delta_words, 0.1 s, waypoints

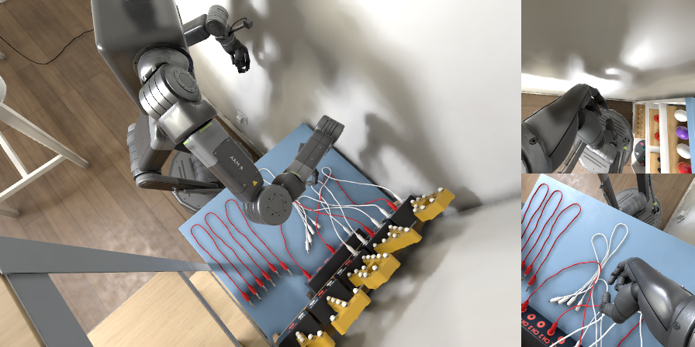R 184 848 277, 21 64 -74, -62 67 41, 7, tips 18 31 107, 18 63 108, 6 43 75, -10 40 66, -21 39 60. L -37 831 744, 22 77 -60, -32 -53 -79, 8, tips 18 -31 106, 18 -63 108, 7 -44 74, -10 -41 66, -21 -39 60. Base. Camera 940, 3 94 35, 100 -3 0

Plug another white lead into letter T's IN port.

R right 30 up 28 near 61 tipaway 2 ccw 17 tipleft 14 open 1t500500500i500500500m500500500r500500500l500499500 L right 0 tipaway 1 open 1t501500500i500499500m500501500r500500499l500500500 B500500500
